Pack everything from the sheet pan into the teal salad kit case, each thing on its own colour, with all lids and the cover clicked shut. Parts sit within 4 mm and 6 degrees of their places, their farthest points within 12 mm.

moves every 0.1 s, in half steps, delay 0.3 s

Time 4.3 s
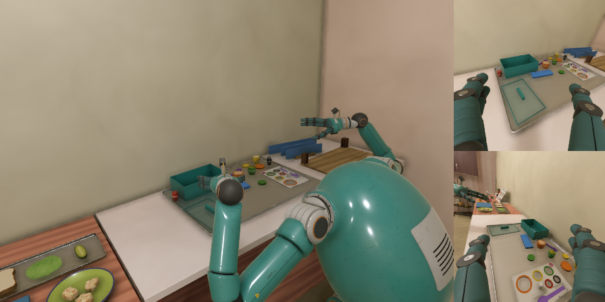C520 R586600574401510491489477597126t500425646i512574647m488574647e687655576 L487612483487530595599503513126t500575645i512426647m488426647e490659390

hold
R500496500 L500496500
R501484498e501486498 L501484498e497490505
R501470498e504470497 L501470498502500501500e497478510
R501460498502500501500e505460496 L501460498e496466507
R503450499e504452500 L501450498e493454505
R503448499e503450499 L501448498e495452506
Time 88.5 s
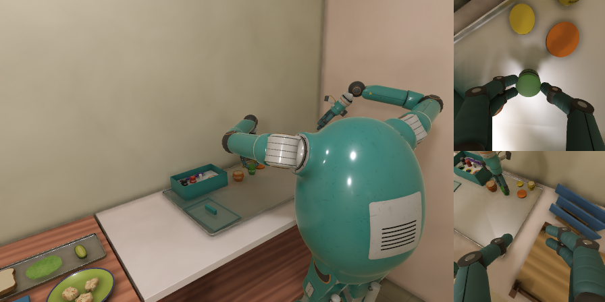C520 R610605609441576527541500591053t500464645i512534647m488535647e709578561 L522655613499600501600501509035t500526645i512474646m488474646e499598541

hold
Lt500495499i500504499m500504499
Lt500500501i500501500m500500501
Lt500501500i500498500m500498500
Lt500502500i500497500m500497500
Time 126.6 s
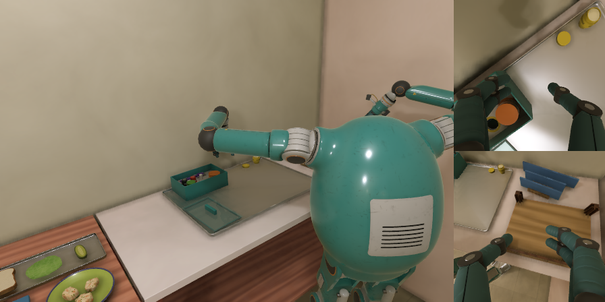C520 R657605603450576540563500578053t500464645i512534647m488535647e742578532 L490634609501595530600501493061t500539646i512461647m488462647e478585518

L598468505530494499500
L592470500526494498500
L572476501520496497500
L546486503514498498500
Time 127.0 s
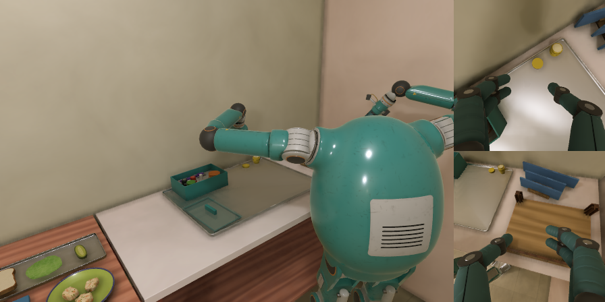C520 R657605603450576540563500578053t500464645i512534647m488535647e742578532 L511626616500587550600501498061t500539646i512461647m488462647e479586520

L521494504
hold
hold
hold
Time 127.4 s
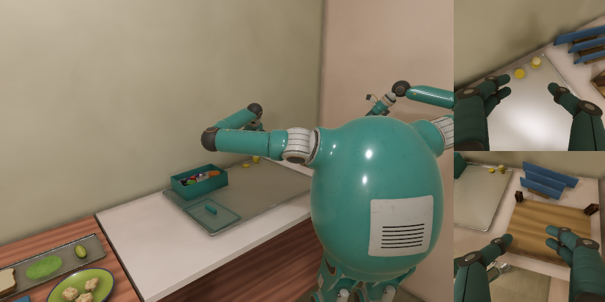C520 R657605603450576540563500578053t500464645i512534647m488535647e742578532 L526621616499577563600500501061t500539646i512461647m488462647e480588522

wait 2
B500501504
B500504512
B500506521
B501508530
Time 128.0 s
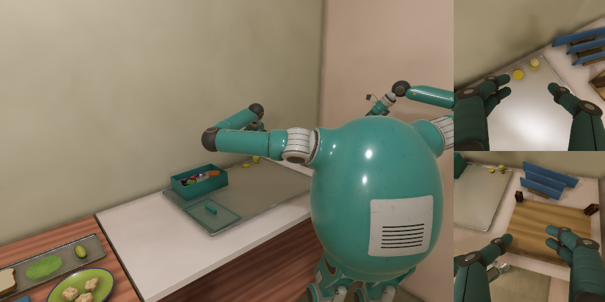C520 R657605603450576540563500578053t500464645i512534647m488535647e742578532 L527621617499577564600500501061t500539646i512461647m488462647e480588523

B501511538
B501513545
B501515552
B500517558
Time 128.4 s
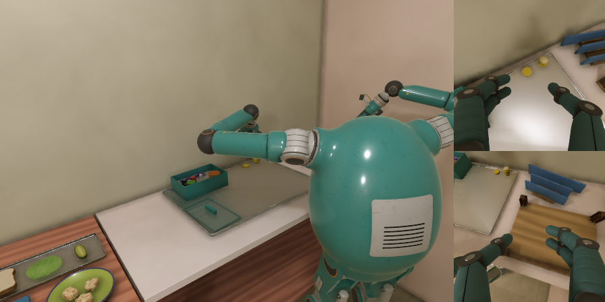C520 R648605605447576537558500581053t500464645i512534647m488535647e736578539 L517621611495577563600500507061t500539646i512461647m488462647e476588515

B500518564
B500519569
B501521573
B501522577
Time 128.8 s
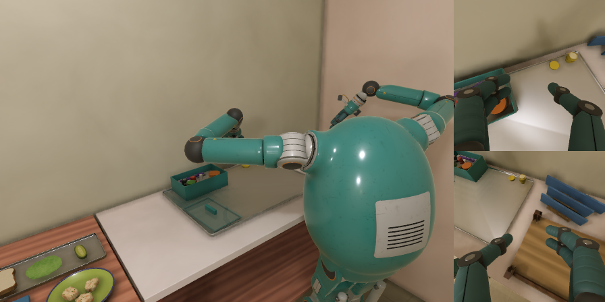C520 R622605610442576529545500589053t500464645i512534647m488535647e719578558 L492621595486577562597500523061t500539646i512461647m488462647e466588493

B500523580
B500523581
B500523581
B500523581
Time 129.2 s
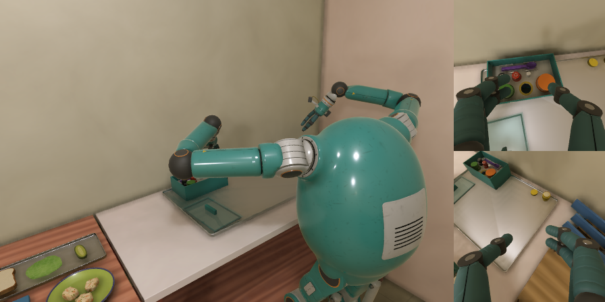C520 R585605608437576515524500597053t500464645i512534647m488535647e691578579 L461621565472577557590500544061t500539646i512461647m488462647e458588460

B500523581
B501522578
B501521575
B500520571
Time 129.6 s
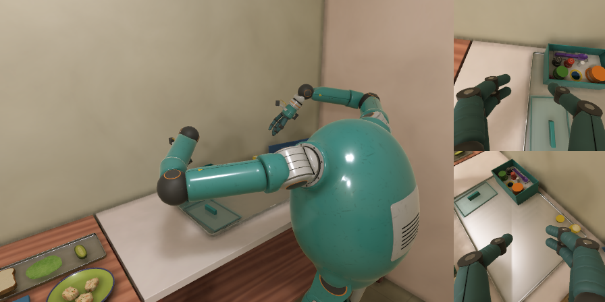C520 R545605596435576499499500600053t500464645i512534647m488535647e655578595 L435621524459577549576500564061t500539646i512461647m488462647e459588422

B500519567
B501517561
B501516555
B501514548
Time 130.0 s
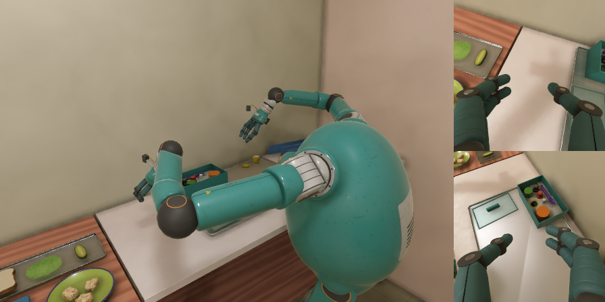C520 R511605577437576484476500597053t500464645i512534647m488535647e619578601 L421621482449577538560500580061t500539646i512461647m488462647e467588388

B500511541
B500509533
B500507525
B501505517
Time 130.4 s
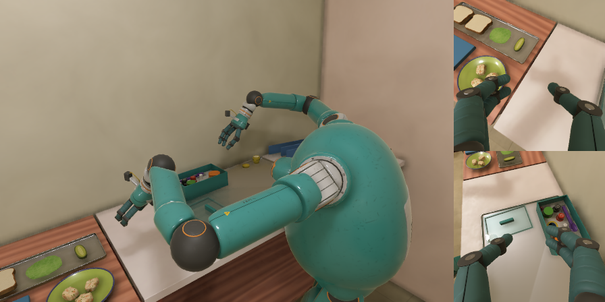C520 R489605558441576474460500592053t500464645i512534647m488535647e591578600 L417621449443577529545500589061t500539646i512461647m488462647e479588364

B501502508
hold
hold
hold
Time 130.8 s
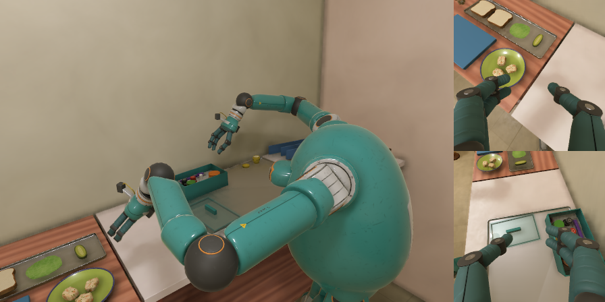C520 R480605548443576469453500588053t500464645i512534647m488535647e579578598 L417621433441577524538500593061t500539646i512461647m488462647e486588354

hold
hold
hold
hold
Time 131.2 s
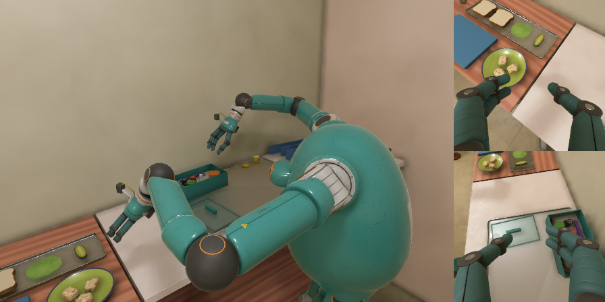C520 R480605548443576469452500588053t500464645i512534647m488535647e578578598 L417621433441577524537500593061t500539646i512461647m488462647e486588353

R503500504500506500500t500501500i500499500m500499500
R504502509501512498500t500504500i500496500m500496500
R508504515501522498500t500501500i500499500m500499500
R511506522501530498500t500504500i500496500m500496500
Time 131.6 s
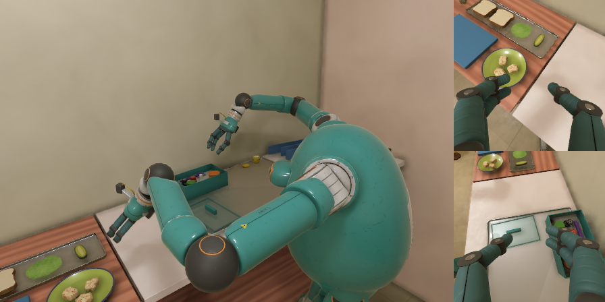C520 R480605548443576469453500588053t500464645i512534647m488535647e578578598 L417621433441577524537500593061t500539646i512461647m488462647e486588353

R514508525502534496500t500499500i500501500m500501500
R513508527502536496500
R512508524500536496500
R514508525500538496500
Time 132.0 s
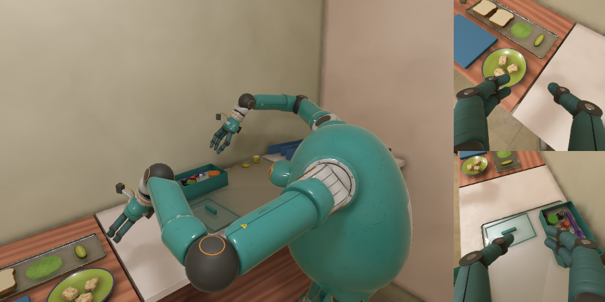C520 R482606552440577481470500595048t500467645i512532647m488532647e581576598 L417621433441577524537500593061t500539646i512461647m488462647e486588353

R513508527500538496500
R513508527500536496500
R511508526500536496500
R511506526500536496500
